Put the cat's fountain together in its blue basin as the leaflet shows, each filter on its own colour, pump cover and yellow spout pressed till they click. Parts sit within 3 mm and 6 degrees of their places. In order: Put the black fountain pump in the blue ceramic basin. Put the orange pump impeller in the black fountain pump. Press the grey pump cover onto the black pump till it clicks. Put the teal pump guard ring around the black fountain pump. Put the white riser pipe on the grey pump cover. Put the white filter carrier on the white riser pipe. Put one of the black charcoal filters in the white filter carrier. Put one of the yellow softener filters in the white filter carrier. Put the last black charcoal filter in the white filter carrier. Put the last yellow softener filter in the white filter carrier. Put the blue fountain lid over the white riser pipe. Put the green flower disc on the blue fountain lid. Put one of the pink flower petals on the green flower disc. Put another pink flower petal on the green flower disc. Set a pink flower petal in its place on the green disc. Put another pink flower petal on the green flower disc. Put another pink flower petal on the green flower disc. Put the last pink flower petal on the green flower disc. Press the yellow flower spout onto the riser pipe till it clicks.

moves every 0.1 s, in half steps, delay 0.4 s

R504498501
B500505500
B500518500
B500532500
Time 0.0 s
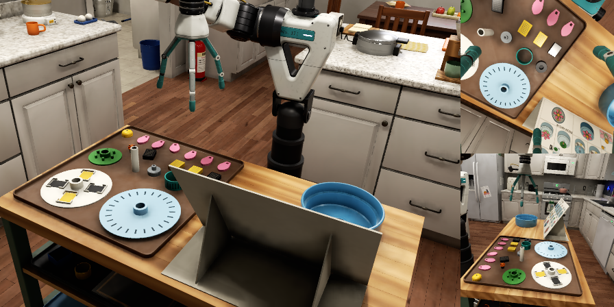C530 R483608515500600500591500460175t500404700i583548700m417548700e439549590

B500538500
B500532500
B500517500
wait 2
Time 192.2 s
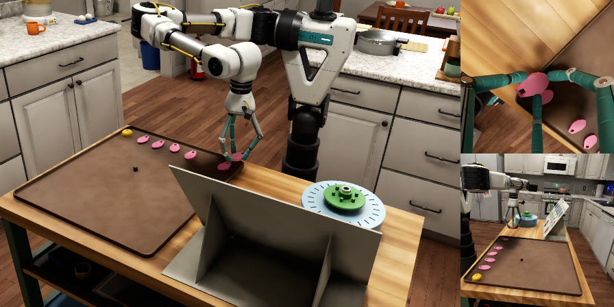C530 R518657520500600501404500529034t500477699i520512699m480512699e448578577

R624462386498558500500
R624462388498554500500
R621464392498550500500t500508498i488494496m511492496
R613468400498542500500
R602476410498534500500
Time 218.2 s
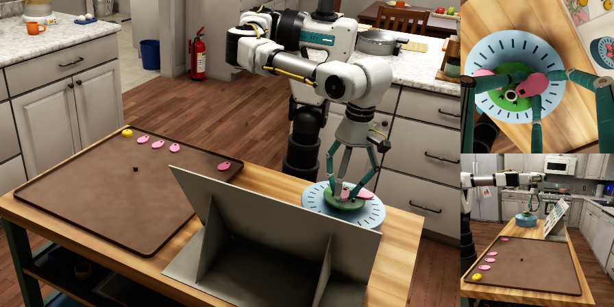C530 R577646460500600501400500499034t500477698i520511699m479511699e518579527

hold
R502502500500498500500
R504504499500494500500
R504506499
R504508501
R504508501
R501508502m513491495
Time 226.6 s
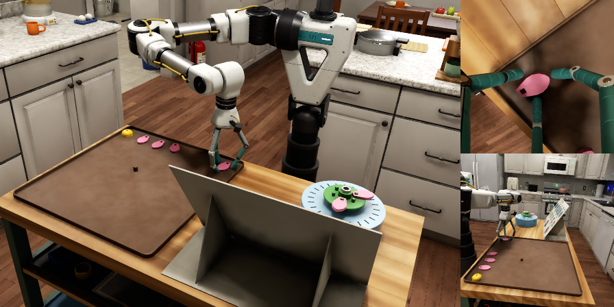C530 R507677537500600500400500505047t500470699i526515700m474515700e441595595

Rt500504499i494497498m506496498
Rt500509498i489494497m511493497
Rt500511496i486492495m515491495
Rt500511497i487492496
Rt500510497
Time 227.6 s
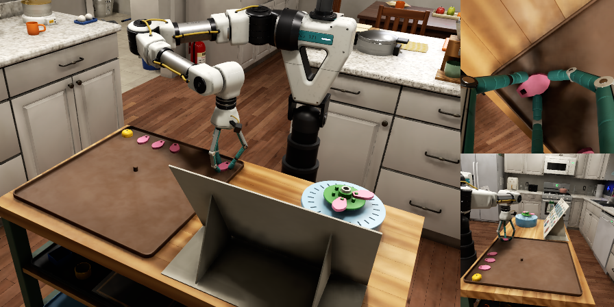C530 R507677537500600500400500505034t500478699i521512699m479512699e441595595

R527426484500510500500e506466475
R555420462500530500500
R583424438500552500500
R603438424502572500500
R611450418502584500500
R610458420500592500500
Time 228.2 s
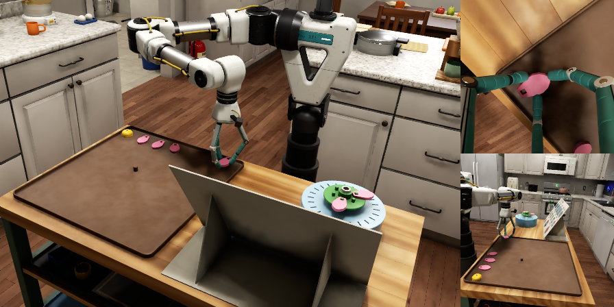C530 R508671536500600500400500507034t500478699i521512699m479513699e441593594

R605462423500594500500e572478390
R600466428500596502500m514490495
R597466431500596502500
R595466432498598501500
R595466432498598500500
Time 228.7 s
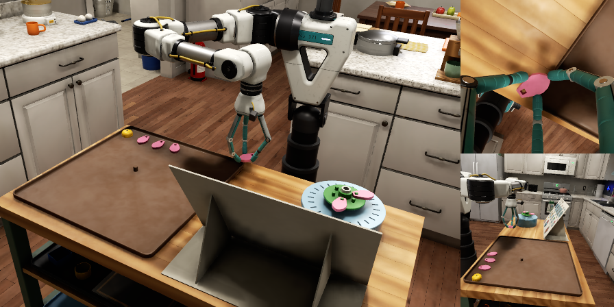C530 R525659523500600500413500549034t500478699i521512699m479513699e451588571

R595466431498596500500
R598464429498596500500
R603462424498596500500
R608462421498594500500
R610466422500586500500
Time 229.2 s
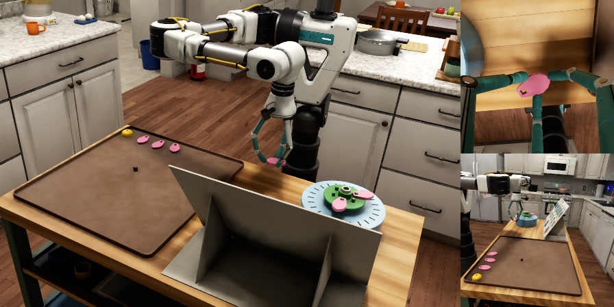C530 R544653509500600501460499592034t500478699i521512699m479512699e467583552

R605470425500574500500
R590486435498556500500
R572502448498538500500
R547514466
R527518482
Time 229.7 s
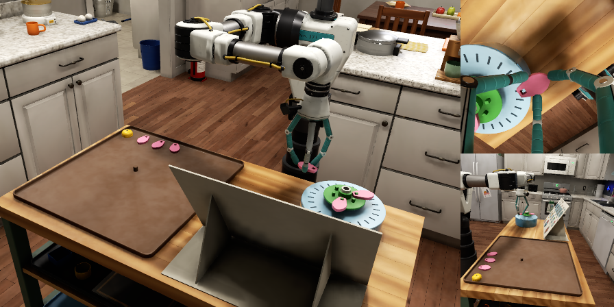C530 R563646494500600501522499598034t500478699i521512699m479512699e486579538

R512516495
hold
hold
hold
hold
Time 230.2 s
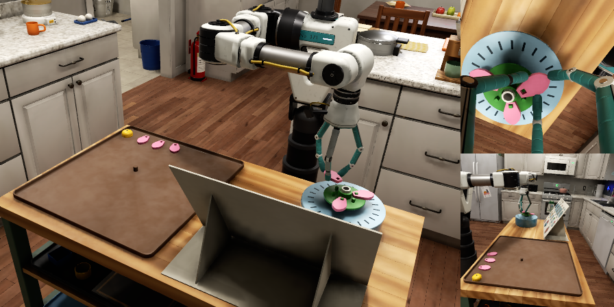C530 R576646484500600501546499589034t500478699i521512699m479512699e501579531

hold
R502500499
R500504498500498500500
R500506498
R500508500
R502508500m513489495
R502506500
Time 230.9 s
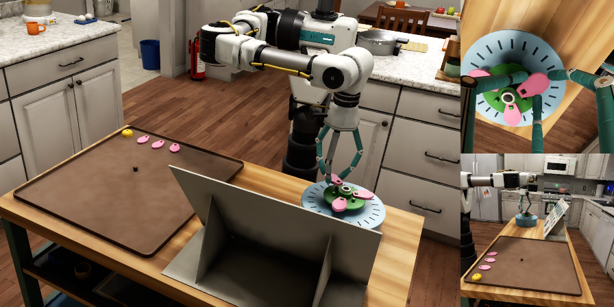C530 R576647484500600500546500589034t500478699i521512699m479512699e501579531

R504506501
R504506501
R504506501
R502506500
R502506500
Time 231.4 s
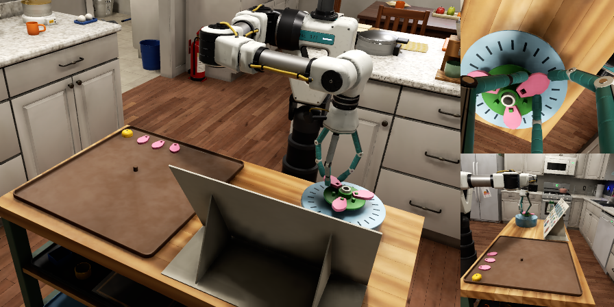C530 R576649484500600500546500589034t500478699i521512699m479512699e501580531

R501506502m514491496
hold
R503504503
hold
R504500501
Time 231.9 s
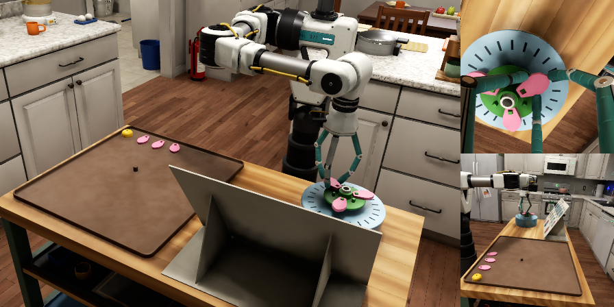C530 R576651483500600500546500589034t500478699i521512699m479511699e501581531

hold
R502498500
hold
hold
Rt500505499i494496499m507495498
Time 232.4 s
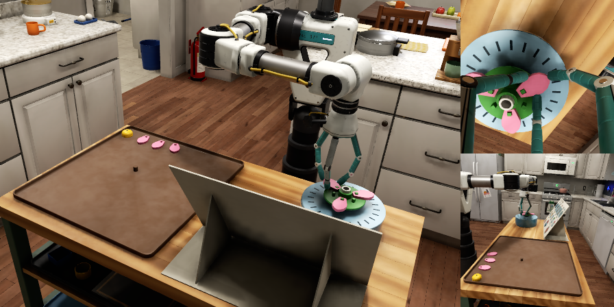C530 R576652484500600500546500589034t500478699i521512699m479512699e501582531

Rt500501500i500500501m500500501
Rt500499500i501500500m499500500
Rt500498500i501501500m499500500
Rt500498500i502501499m499501499
Rt500498500m498501500
Rt500496500i502501500m497502500
Rt500496500i502501500
hold
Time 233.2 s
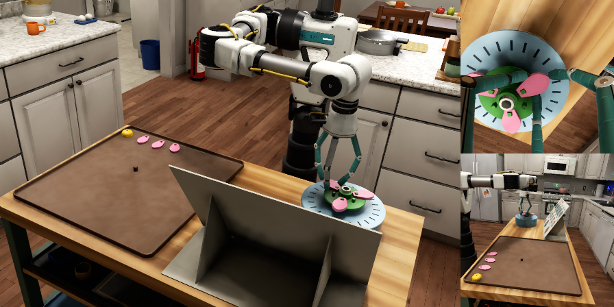C530 R576652483500600500546500589038t500476699i523513700m477513700e501582531

Ri501501500
Rt500499500
hold
hold
R504488501
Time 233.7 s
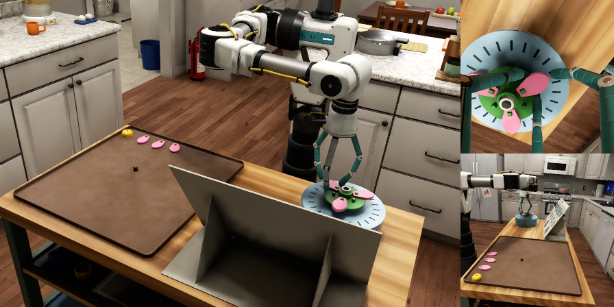C530 R576652483500600500546500589047t500470699i526515699m474515700e501582531

R501476502
R496454507
R484442515
R457448531
R430466549
R401490567500498502500
R382506580
R371514588
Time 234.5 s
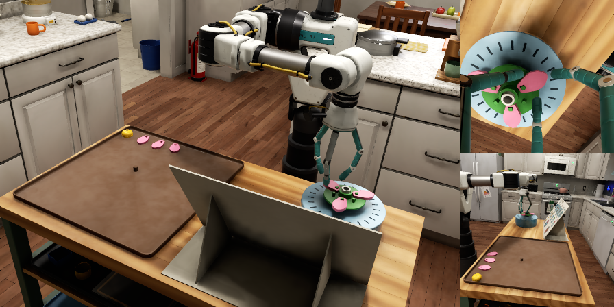C530 R575646484501600500546500589047t500470699i526515699m474515700e500579532

R366518593502498500500
R366516593e374514603
R366516595502498500500e379512615
R366514595e388512623
R366512595502498500500e393516635
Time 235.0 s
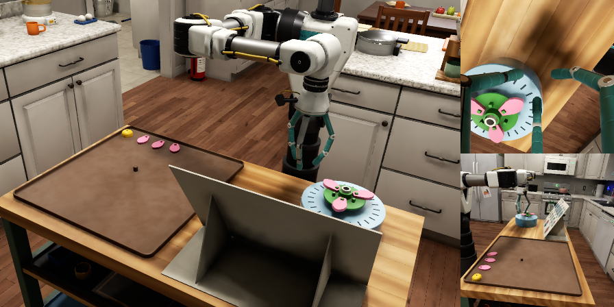C530 R557644496500600499545501589047t500470699i526515699m474515700e480578542

R366514595e401516645
R366516593502496500500
R366516593
R366518593
R366520593501498502500
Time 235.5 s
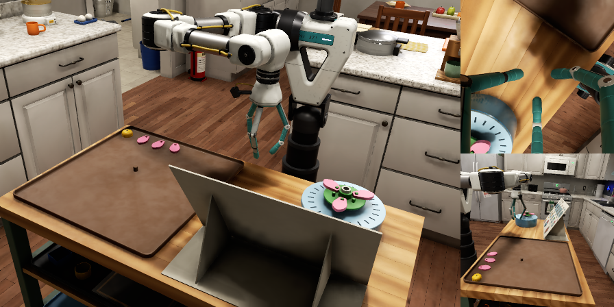C530 R530647514500600499544501590047t500470699i526515699m474515700e456580564

R366522593501498502500
R366524593
R366526593502498500500
R367528591
R367528591501498502500
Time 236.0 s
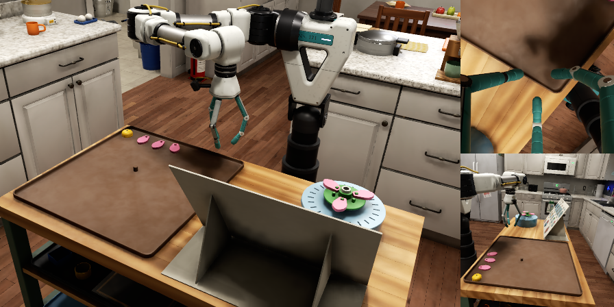C530 R503651531501600499542500591047t500470699i526515699m474515700e441584595

R367526591
R366526593500498502500
R369524591500498502500
R371522590
R381520584
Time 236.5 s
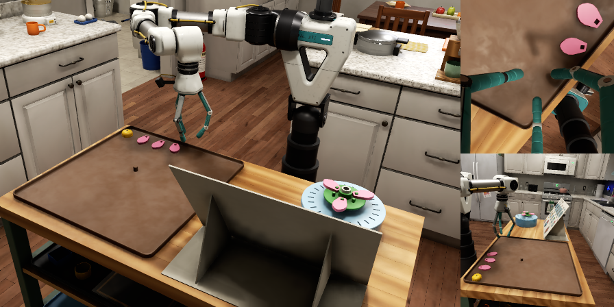C530 R476656549501600500541500591047t500470699i526515699m474515700e437588628

R393520575
R415524560502498500500
R438530545
R462532528
R482526514500500502500
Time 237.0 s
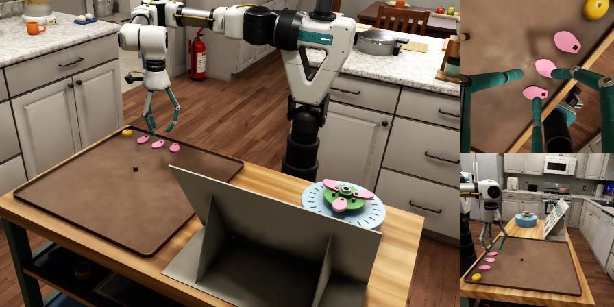C530 R450661565500600500540500592047t500470699i526515699m474515700e442588654

R495516505
R501508502
hold
hold
hold
